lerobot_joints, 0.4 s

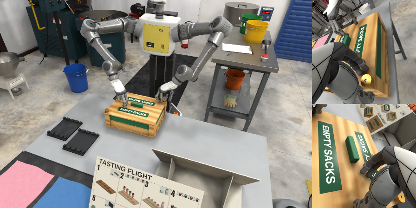R joints 93 45 -105 98 70 -25 39, 732 -23 128, 1 1 -100, 65 76 1, 57, tips 12 13 133, 26 86 135, 7 87 135, -11 43 71. L joints 109 65 -143 108 14 12 75, 624 230 130, 0 0 -100, -44 90 0, 46, tips 14 -20 134, 26 -82 135, 7 -82 135, -11 -44 71. Torso joints 715. Base. Camera 1699 489 918, -77 -23 -60, -30 95 2
{"right_j1.pos": 92.6, "right_j2.pos": 45.2, "right_j3.pos": -105.0, "right_j4.pos": 97.8, "right_j5.pos": 69.8, "right_j6.pos": -24.9, "right_j7.pos": 38.7, "right_grip.pos": 55, "right_thumb_x.pos": 12.5, "right_thumb_y.pos": 13.1, "right_thumb_z.pos": 133.4, "right_index_x.pos": 25.6, "right_index_y.pos": 86.3, "right_index_z.pos": 135.1, "right_middle_x.pos": 7.3, "right_middle_y.pos": 86.6, "right_middle_z.pos": 134.7, "right_ring_x.pos": -10.6, "right_ring_y.pos": 43.1, "right_ring_z.pos": 71.0, "left_j1.pos": 108.9, "left_j2.pos": 64.8, "left_j3.pos": -143.5, "left_j4.pos": 108.4, "left_j5.pos": 13.8, "left_j6.pos": 11.9, "left_j7.pos": 75.5, "left_grip.pos": 44, "left_thumb_x.pos": 13.5, "left_thumb_y.pos": -20.0, "left_thumb_z.pos": 134.1, "left_index_x.pos": 26.0, "left_index_y.pos": -82.2, "left_index_z.pos": 135.5, "left_middle_x.pos": 7.1, "left_middle_y.pos": -81.8, "left_middle_z.pos": 134.8, "left_ring_x.pos": -10.6, "left_ring_y.pos": -43.6, "left_ring_z.pos": 71.5, "t1.pos": 715.1, "forward.pos": 0.0, "left.pos": 0.0, "turn_left.pos": 0.0}

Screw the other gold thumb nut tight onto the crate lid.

{"right_j1.pos": 92.3, "right_j2.pos": 45.3, "right_j3.pos": -105.0, "right_j4.pos": 97.7, "right_j5.pos": 69.3, "right_j6.pos": -24.8, "right_j7.pos": 38.8, "right_grip.pos": 56, "right_thumb_x.pos": 12.5, "right_thumb_y.pos": 12.1, "right_thumb_z.pos": 134.4, "right_index_x.pos": 25.6, "right_index_y.pos": 86.4, "right_index_z.pos": 135.1, "right_middle_x.pos": 7.3, "right_middle_y.pos": 86.6, "right_middle_z.pos": 134.7, "right_ring_x.pos": -10.6, "right_ring_y.pos": 43.1, "right_ring_z.pos": 71.0, "left_j1.pos": 104.8, "left_j2.pos": 69.1, "left_j3.pos": -135.0, "left_j4.pos": 120.8, "left_j5.pos": 20.9, "left_j6.pos": -19.6, "left_j7.pos": 90.2, "left_grip.pos": 44, "left_thumb_x.pos": 13.6, "left_thumb_y.pos": -20.1, "left_thumb_z.pos": 134.1, "left_index_x.pos": 26.0, "left_index_y.pos": -82.0, "left_index_z.pos": 135.4, "left_middle_x.pos": 7.1, "left_middle_y.pos": -81.7, "left_middle_z.pos": 134.8, "left_ring_x.pos": -10.6, "left_ring_y.pos": -43.6, "left_ring_z.pos": 71.6, "t1.pos": 714.9, "forward.pos": 0.0, "left.pos": 0.0, "turn_left.pos": 0.0}
